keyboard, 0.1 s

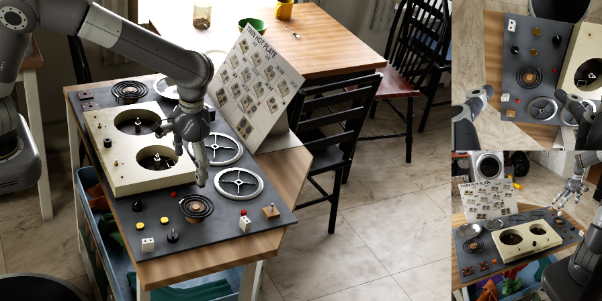R -18 963 1237, 1 100 3, -47 -2 88, 108, tips 0 -71 176, 30 125 157, 0 60 178, -30 125 157. Base. Camera 2050, 5 59 80, 100 -8 0

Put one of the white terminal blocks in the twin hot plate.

> d9 f7 x18 thumb 0 3 0 middle 0 -4 0
